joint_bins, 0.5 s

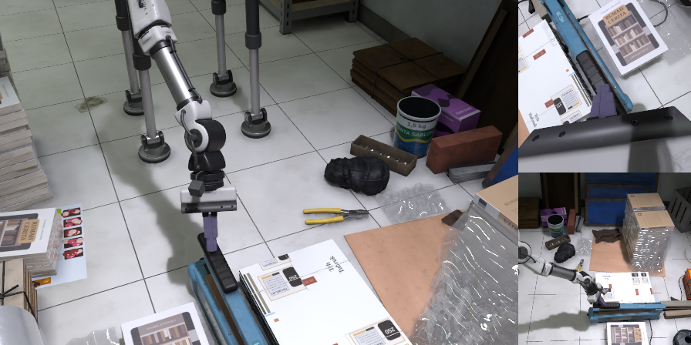R joints -114 -36 74 53 14 -29 -125, 733 -179 187, 49 -16 -86, -31 -95 0, 0. Torso joints 435. Camera 1505 -390 1010, -72 30 -62, 38 92 0

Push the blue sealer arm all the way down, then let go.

91 134 146 79 127 157 137 0 128
